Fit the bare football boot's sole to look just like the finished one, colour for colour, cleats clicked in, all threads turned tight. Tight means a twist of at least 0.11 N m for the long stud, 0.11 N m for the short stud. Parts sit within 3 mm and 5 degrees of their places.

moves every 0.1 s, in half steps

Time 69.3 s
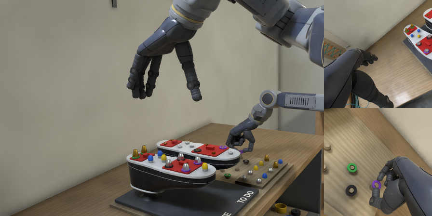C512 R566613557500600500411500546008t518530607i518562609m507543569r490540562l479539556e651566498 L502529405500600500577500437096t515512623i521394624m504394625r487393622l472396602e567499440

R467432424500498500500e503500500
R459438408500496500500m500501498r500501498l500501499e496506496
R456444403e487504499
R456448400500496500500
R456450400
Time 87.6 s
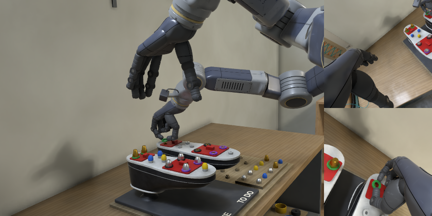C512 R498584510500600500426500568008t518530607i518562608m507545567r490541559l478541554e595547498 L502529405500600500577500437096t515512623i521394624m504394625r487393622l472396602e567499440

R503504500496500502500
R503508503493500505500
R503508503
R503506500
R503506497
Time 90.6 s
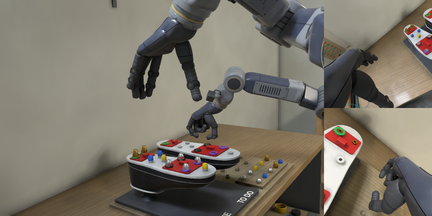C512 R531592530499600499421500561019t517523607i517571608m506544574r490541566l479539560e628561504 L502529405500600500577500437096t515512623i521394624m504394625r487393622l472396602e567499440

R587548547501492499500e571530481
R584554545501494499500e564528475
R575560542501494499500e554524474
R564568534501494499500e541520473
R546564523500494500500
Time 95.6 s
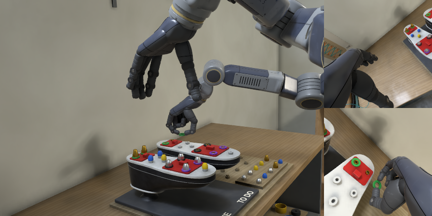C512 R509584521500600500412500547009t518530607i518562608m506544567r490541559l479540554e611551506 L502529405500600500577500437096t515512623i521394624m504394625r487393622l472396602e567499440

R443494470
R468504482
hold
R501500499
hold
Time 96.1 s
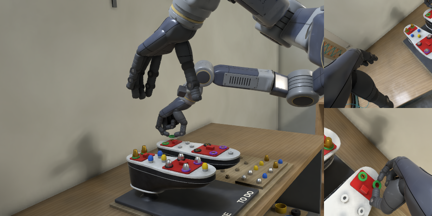C512 R503584518500600500412501547009t518530607i518562608m506544567r490541559l479540554e603548504 L502529405500600500577500437096t515512623i521394624m504394625r487393622l472396602e567499440

hold
hold
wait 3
R503504500499500501500
R501510499
R501510499
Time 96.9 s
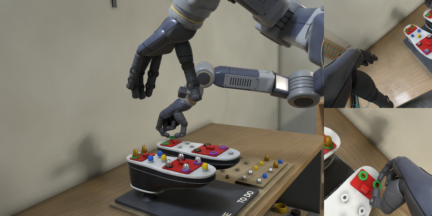C512 R503585518500600499412500547009t518530607i518562608m506544567r490541559l479540554e604549503 L502529405500600500577500437096t515512623i521394624m504394625r487393622l472396602e567499440

R503508497
R503506497
R501504499
R501502499
hold
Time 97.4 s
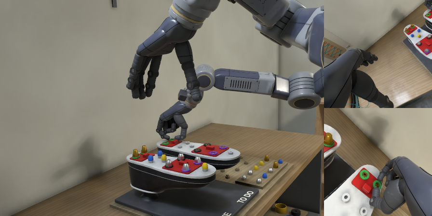C512 R503587518500600499412500547009t518530607i518562608m506544567r490541559l479540554e604549503 L502529405500600500577500437096t515512623i521394624m504394625r487393622l472396602e567499440

hold
hold
Rt499501499i500498499
Rt501500500i500499500
Rt500498500i500502500
Rt500497500i500503500
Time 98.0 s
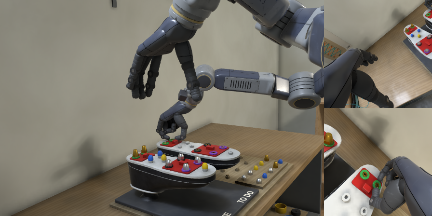C512 R503587518500600499412500547010t518528607i518563608m506544567r490541559l479540554e604549503 L502529405500600500577500437096t515512623i521394624m504394625r487393622l472396602e567499440

Rt499494500i499507500m500500501r500500501l500500501
Rt499496500m500499504r500500502l500499502
Rm500499505l500499504
Rm500500505r500500502l500499504
R507490495500498500500t500500499m500500504r500500502
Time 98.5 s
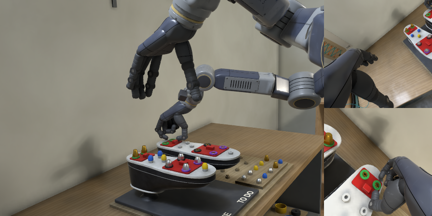C512 R503587518500600499411500547018t517524607i517569608m506544572r490541562l478539558e604549503 L502529405500600500577500437096t515512623i521394624m504394625r487393622l472396602e567499440

R521476492i500500499
R545472487500496500500r499500502l501500501
R574482476500492500500l501500501e562524516
R596496469500490500500r500500502e581536509
R608508466500490500500e589546498
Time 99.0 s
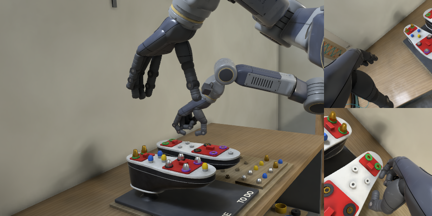C512 R521583512499600500409499541017t517524606i517569607m506543574r490541564l479539559e617555506 L502529405500600500577500437096t515512623i521394624m504394625r487393622l472396602e567499440

R609518467499488499500
R608528466500488497500r500499501
R605534466500488497500
R602540466500488497500r500499501e594550445
R601550467500490497500e595548429
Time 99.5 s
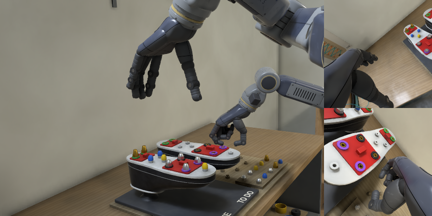C512 R549592504500600500405500531017t517524606i517569607m506543574r490540566l479539559e643570496 L502529405500600500577500437096t515512623i521394624m504394625r487393622l472396602e567499440

R596560469499490499500e590548411
R582570472500488500500e578540403
R565578476501488499500e564526412
R544572481500490497500e545512436
R524560489e527504465
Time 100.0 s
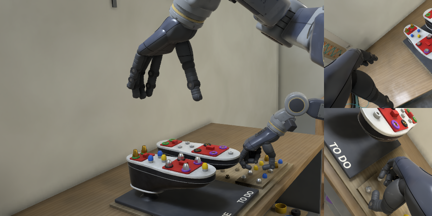C512 R567610498500600500403500522017t517524606i517569607m506543574r490540566l479539559e663579472 L503529405500600500577500437096t515512623i521394624m504394625r487393622l472396602e567499440

R510540495500498500500
hold
R501502499
hold
hold
R501508499t500501500i500499500
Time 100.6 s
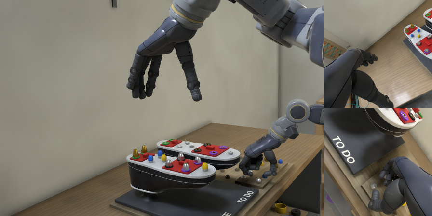C512 R567614498500600500402500522017t517524606i517569607m506543574r490540566l479539559e665579470 L502529405500600500577500437096t515512623i521394624m504394625r487393622l472396602e567499440

R501518499t500503499i501497499m500500498r500501498l500500498
R501522499t500501500i500499500m500500501r499500500l500500501
R501520499t500503500i500497500m500500499r500500499l500500499
R500514497t500500501i500500501m500500501r500500501l500500501
R500508497t500502499i500497499m500500498r500500499l500500499
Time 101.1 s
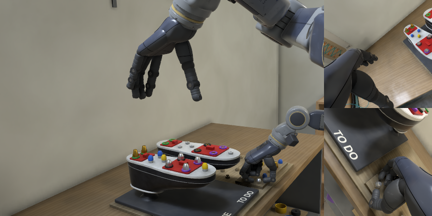C512 R567620498500600500402500522014t517527606i517567608m506543573r490540565l479539559e666579469 L502529405500600500577500437096t515512623i521394624m504394625r487393622l472396602e567499440

Rt500500501i500501500m500500501r500500501l500500501
hold
Rt500500501i500501501
hold
Rt500504500i500497501
Rt500505500i500495501
Ri500495500
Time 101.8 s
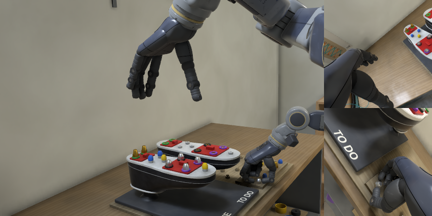C512 R567620498500600500402499522008t517531607i518564608m506543574r490540566l478539560e666579469 L502529405500600500577500437096t515512623i521394624m504394625r487393622l472396602e567499440

Ri501495500
Ri501495500
Rt500496500i501495500
Rt500499499i500499499
Rt501503498i500498498m500500499r500500498l501500498
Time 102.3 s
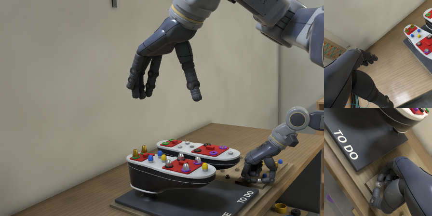C512 R567620498500600500402500522006t517530606i519559607m506543574r490540566l478539560e666579469 L502529405500600500577500437096t515512623i521394624m504394625r487393622l472396602e567499440

Rt501507497i501495497m500500497r500500497
Rt501507497i501494497l501500497
R501496499t500507498i501492497m500500497r500500497
R501478499m500500497r500500497l501500497
R500456497m500500497r500500497
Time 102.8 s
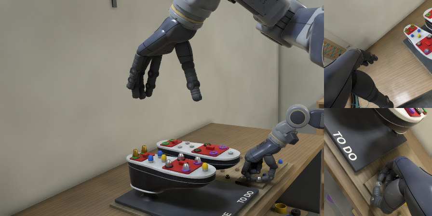C512 R568617498500600500403500522004t518532606i518559608m506543569r490540561l479539555e666579470 L502529405500600500577500437096t515512623i521394624m504394625r487393622l472396602e567499440

R493430496500508500500t500507497m500500497r500500497l500500498
R484412494500516500500m500500497r500500497l500500498
R471404490500520500500
R458406489501520499500m500500497r500501498l500501498
R443414485501520499500e422476588
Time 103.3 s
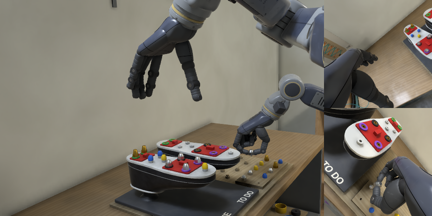C512 R560593497500600500407500537004t518533606i518559608m506543565r490540558l479540552e654579477 L502529405500600500577500437096t515512623i521394624m504394625r487393622l472396602e567499440

R431422483500522500500e412462596
R426436481499520501500m500501498r499501499l500501499e403458579
R423454478500518503500e403460555
R438480479501514501500
R460504485501508501500i502492495m500501500r500502499l500501499
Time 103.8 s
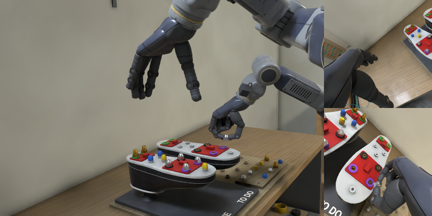C512 R542582492500600500414500552004t518533606i518559608m506544563r490541557l478541551e631570495 L502529405500600500577500437096t515512623i521394624m504394625r487393622l472396602e567499440

R481512491
hold
R501500499500500500500
R501500499
hold
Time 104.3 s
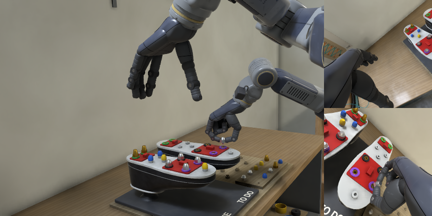C512 R540583492500600500415500552005t518533606i519559608m506545563r490543556l478542551e629570495 L502529405500600500577500437096t515512623i521394624m504394625r487393622l472396602e567499440

R501504499
R501508499
R503510497
R503508497
R501506499
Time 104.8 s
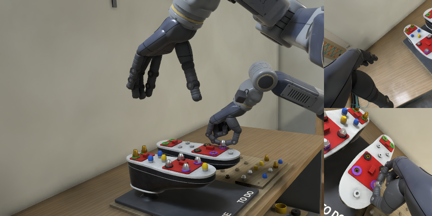C512 R540585492500600500415500552005t518533606i519559608m506545563r490543556l478542551e630571494 L502529405500600500577500437096t515512623i521394624m504394625r487393622l472396602e567499440

R500504500501504501500
R501504499500524500500
R503500497500546500500
R504498496500562500500
R504498496500570500500e444494490
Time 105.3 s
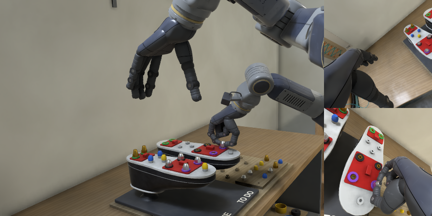C512 R540586492500600500440500580005t518533606i519559608m506545563r490543556l478542551e624572491 L502529405500600500577500437096t515512623i521394624m504394625r487393622l472396602e567499440

R504498496500568500500
R503498494501560501500
R503498494501538501500
hold
R503498497t499506497
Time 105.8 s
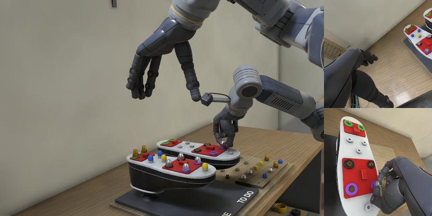C512 R541586492499600501473499596004t518533606i519560608m506545563r490543556l478542551e614571488 L502529405500600500577500437096t515512623i521394624m504394625r487393622l472396602e567499440

hold
Rt500505498i501493497
Rt500502499i500497499
Rt500499500i500501500
Rt500498500i500502500
Rt500496500i500503500
Ri500503500
hold
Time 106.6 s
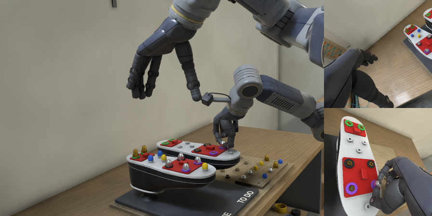C512 R541586492500600501472499596010t518529606i519563608m506545563r490543556l478542551e614571489 L502529405500600500577500437096t515512623i521394624m504394625r487393622l472396602e567499440

Ri499502500m500499504r500499502l500499501
R500498497m500498507r500498506l501498505
R488494492499496499500m500498508r500499504l500499504
R477490484499494499500m500500506l500500504
R484492482500494500500m500500504r500498504l501499504
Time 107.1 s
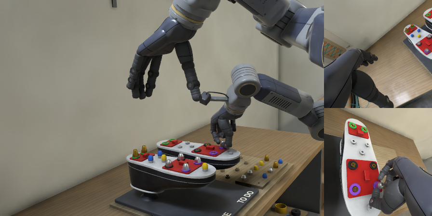C512 R538585490500600500470500595010t518529607i518565608m506543571r490542560l478540555e612569489 L502529405500600500577500437096t515512623i521394624m504394625r487393622l472396602e567499440

R501496484l501499504
R530500497m500500502l501499503e520506505
R550500513r500500502
R541500529
R510500531i500497499r500501501
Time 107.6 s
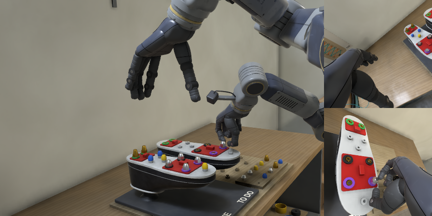C512 R544585492500600500468500595011t518529607i518566608m506543574r490540565l479539559e617571490 L502529405500600500577500437096t515512623i521394624m504394625r487393622l472396602e567499440

R474498514
R450498489
R462500470t501501500
R493500466t502502499
R530500482
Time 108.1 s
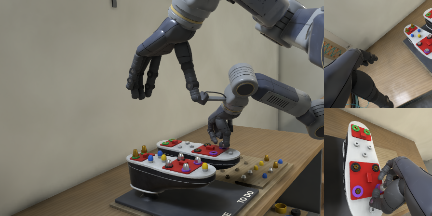C512 R537585490500600500468500595011t517528607i518565608m506543574r490540566l479539559e611569489 L502529405500600500577500437096t515512623i521394624m504394625r487393622l472396602e567499440

R555498505t500501500e541516502
R547498511
hold
hold
R499500499
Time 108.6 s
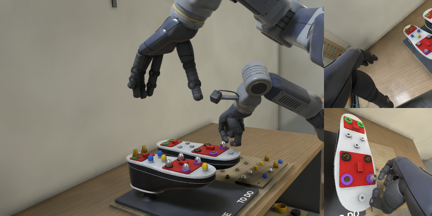C512 R545585490500600500468500595010t518529607i518565608m506543574r490540566l479539559e617571489 L503528405500600500577500437096t515512623i521394624m504394625r487393622l472396602e567499440

hold
hold
R496500516
R487500529
R465498514
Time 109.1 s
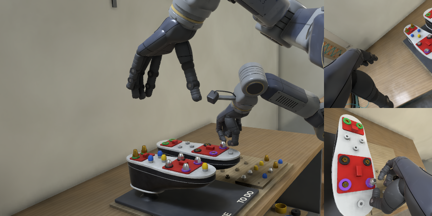C512 R543585494500600500468500595010t518529607i518565608m506543574r490540566l479539559e617571490 L502529405500600500577500437096t515512623i521394624m504394625r487393622l472396602e567499440

R450498487
R463500469
R494502468t504502499
R533500484t501500499
R556498508e543514504
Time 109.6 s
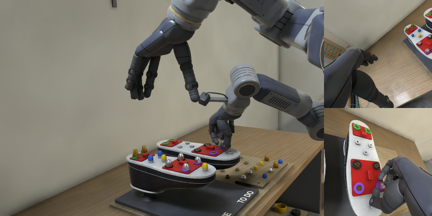C512 R539585489500600500468500595010t518529606i518566608m506543574r490540566l479539559e613570489 L502529405500600500577500437096t515512623i521394624m504394625r487393622l472396602e567499440

R539498525t499500500
R507500528
R468498511
R447498490
R462500470
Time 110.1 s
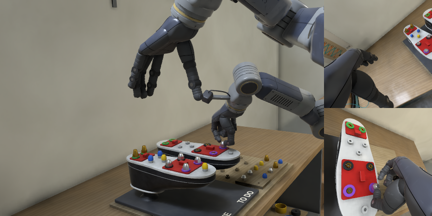C512 R539585493500600500468500595011t515528607i518565608m506543574r490540566l479539559e613569490 L503528405500600500577500437096t515512623i521394624m504394625r487393622l472396602e567499440

R496500469t503501499
R535500486
R556498508
R538498527t499500500
R506500529t499500500e509492514
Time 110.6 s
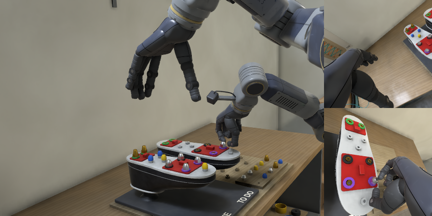C512 R544585492500600500468500595011t518529606i518565608m506543574r490540566l479539559e617572489 L502529405500600500577500437096t515512623i521394624m504394625r487393622l472396602e567499440

R468500511
R449500488
R463498469t503501500
R497500468
R535500486
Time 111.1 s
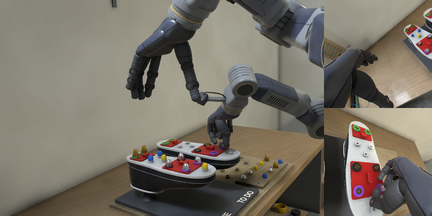C512 R537585489500600500468500595010t517529606i518565608m506543574r490540566l479539559e611569489 L502529405500600500577500437096t515512623i521394624m504394625r487393622l472396602e567499440

R554498509
R539498528
R506500529
R468500511e475482512
R449500488e454476506
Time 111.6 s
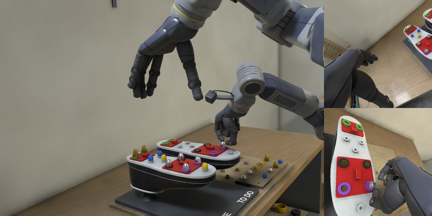C512 R542585494500600500468500595011t515528606i518565608m506543574r490540566l479539559e615570490 L503528405500600500577500437096t515512623i521394624m504394625r487393622l472396602e567499440

R462498470e463486496
R494500468
R533500484
R556498508
R539498528
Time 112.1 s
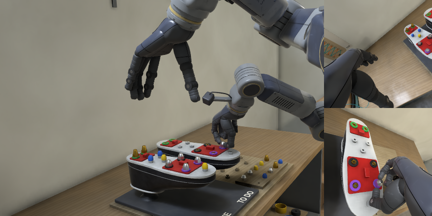C512 R542585490500600500468500595011t518529606i518567608m506543574r490540566l479539559e615571489 L502529405500600500577500437096t515512623i521394624m504394625r487393622l472396602e567499440

R507500531
R468498511
R449500488
R463500469
R494500468e487496496
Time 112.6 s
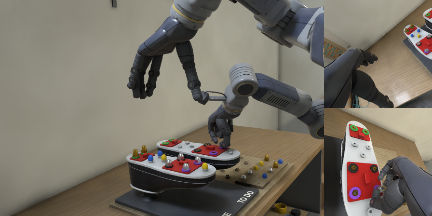C512 R537585491500600500468500595011t517528607i518565608m506543574r490540566l479539559e611569489 L502529405500600500577500437096t515512623i521394624m504394625r487393622l472396602e567499440

R533498484
R554498509
R539500528
R507500528
R468498511
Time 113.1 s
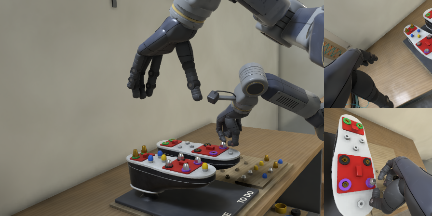C512 R544585494500600500468500595010t518529606i518565608m506543574r490540566l479539559e617571490 L503528405500600500577500437096t515512623i521394624m504394625r487393622l472396602e567499440

R449498488
R463500472
R496500469
R533500484e520510499
R554498506
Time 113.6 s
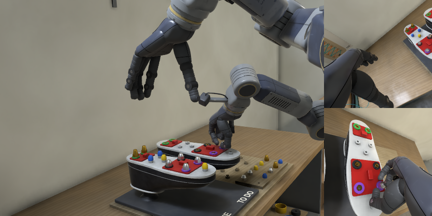C512 R539585489500600500468500595011t518529606i518566608m506543574r490540566l479539559e613570489 L502529405500600500577500437096t515512623i521394624m504394625r487393622l472396602e567499440

R539498528
R506500529
R468500511
R449500488
R463500472
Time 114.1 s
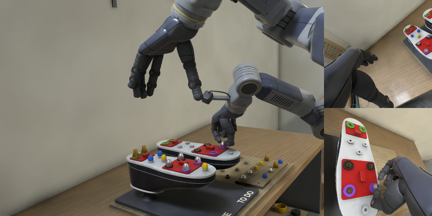C512 R539585493500600500468500595012t516528607i518565608m506543574r490540566l479539559e613569490 L503528405500600500577500437096t515512623i521394624m504394625r487393622l472396602e567499440

R496500469
R533498484
R554498506e540514504
R539498525
R506500529
